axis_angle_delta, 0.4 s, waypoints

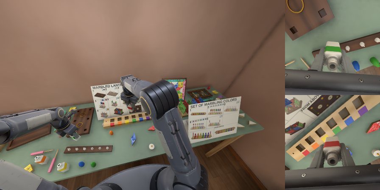R 521 -27 198, -1 0 -100, -54 -84 0, 31. L 421 359 123, 0 0 -100, -54 -84 0, 31. Base. Camera 56 -13 734, 72 -16 -67, -21 -98 0

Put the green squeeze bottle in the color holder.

right position: -0.1 -0.2 0.0; rotation: 0.67 -0.41 -0.61 0.3; gripper: 2.7
left position: -0.1 -0.2 0.1; rotation: 0.93 -0.36 0.08 0.1; gripper: 2.8
base: 0.0 5.0 0.0
